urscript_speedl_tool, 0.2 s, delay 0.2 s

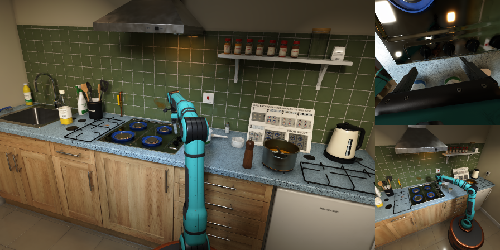R -43 613 1529, 14 99 -4, 22 1 97, 104. Base. Camera 720, 1 36 93, 100 -3 0

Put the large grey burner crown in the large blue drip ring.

speedl(in_tool([-0.302, 0.047, -0.011, 0.03, -0.23, 0.19]), a=5)
rq_move(13)
set_base([0.000, 0.000, 0.00])
